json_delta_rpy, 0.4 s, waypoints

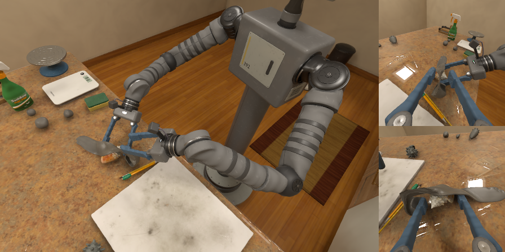R 723 -67 939, 64 45 -62, 57 -82 0, 83. L 685 21 1051, 55 -72 -42, -79 -61 0, 35. Camera 766 426 1621, -40 -50 -77, -83 55 7

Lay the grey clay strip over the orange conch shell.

{"right": {"position": {"x": -30.2, "y": -21.4, "z": 19.7}}, "left": {"position": {"x": -17.4, "y": 41.6, "z": 43.2}, "rotation": {"roll": 0.0, "pitch": 0.1, "yaw": -0.3}}}
